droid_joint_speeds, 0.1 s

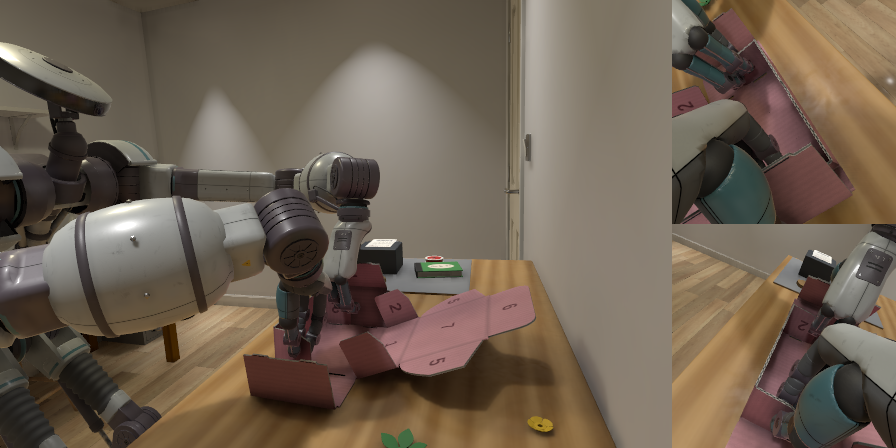R joints 106 43 -72 85 112 -78 -46, 749 -135 52, -20 2 -98, 5 100 1, 0, tips 23 50 152, 29 67 154, 6 68 154. L joints 114 29 -80 84 90 -87 -38, 778 64 58, 1 42 -91, 4 91 42, 38, tips 21 -10 153, 30 -70 155, 6 -67 154. Torso joints 365. Base. Camera 1033 -727 351, -32 93 -16, 95 32 -6

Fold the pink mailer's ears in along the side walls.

[0.00, 0.00, 0.00, 0.00, 0.00, 0.00, 0.00, 1.00, 0.000, 0.000, 0.000, 0.000, 0.000, 0.000, 0.000, 0.000, 0.000, 0.00, 0.00, 0.00, 0.00, 0.00, 0.00, 0.00, 0.86, 0.005, -0.123, -0.010, -0.005, 0.071, -0.022, 0.000, -0.004, -0.014, 0.000, 0.000, 0.000, 0.00]
